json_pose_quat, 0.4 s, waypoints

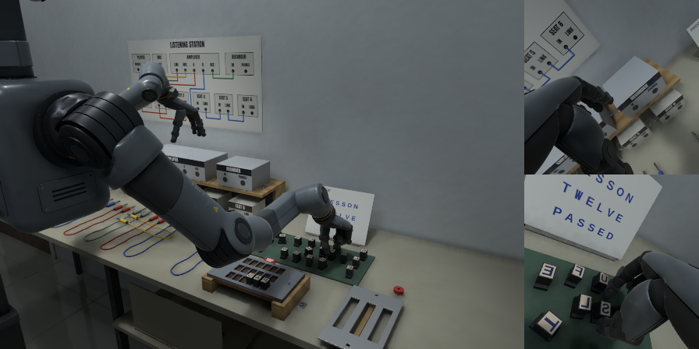R 689 -323 43, 0 0 -100, 96 -30 0, 14, tips 16 25 124, 25 68 125, 6 44 75, -13 40 67. L 583 168 345, 0 0 -100, -100 0 0, 96, tips 17 13 122, 29 -106 123, 6 -107 125, -18 -107 121. Base. Camera -225 -776 607, 75 59 -31, 61 -79 -1
{"right": {"position": [0.689, -0.323, 0.043], "rotation": [0.001, -0.805, -0.594, -0.001], "gripper": 0.014, "thumb": [0.016, 0.025, 0.124], "index": [0.025, 0.068, 0.125], "middle": [0.006, 0.044, 0.075], "ring": [-0.013, 0.040, 0.067]}, "left": {"position": [0.583, 0.168, 0.345], "rotation": [0.000, 0.707, -0.707, 0.000], "gripper": 0.096, "thumb": [0.017, 0.013, 0.122], "index": [0.029, -0.106, 0.123], "middle": [0.006, -0.107, 0.125], "ring": [-0.018, -0.107, 0.121]}, "base": [0.000, 0.000, 0.000]}

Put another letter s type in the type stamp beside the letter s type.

{"right": {"position": [0.689, -0.324, 0.036], "rotation": [0.000, -0.805, -0.593, -0.001], "gripper": 0.000, "thumb": [0.017, 0.033, 0.124], "index": [0.024, 0.058, 0.126], "middle": [0.006, 0.044, 0.074]}}
